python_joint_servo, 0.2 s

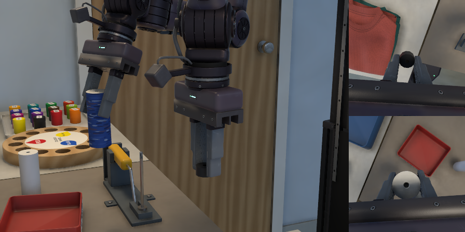R joints 13 -3 -20 92 -3 -80 6, 571 -44 221, 39 13 -91, 30 -95 0, 39. L joints 71 38 -93 83 -73 -14 133, 497 195 172, 0 0 -100, -1 -100 0, 26. Torso joints 944. Base. Camera 913 781 428, -51 -83 -24, -85 53 -1
right.servo_j([0.228, -0.054, -0.357, 1.604, -0.054, -1.404, 0.113])
right.gripper.move(0.039)
left.servo_j([1.233, 0.659, -1.623, 1.446, -1.274, -0.239, 2.325])
left.gripper.move(0.026)
torso.move(0.944)
base.move(0.000, 0.000, 0.000)

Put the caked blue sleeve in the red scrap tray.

right.servo_j([0.298, -0.055, -0.317, 1.439, -0.041, -1.297, 0.117])
right.gripper.move(0.034)
left.servo_j([1.233, 0.661, -1.623, 1.450, -1.275, -0.239, 2.327])
left.gripper.move(0.000)
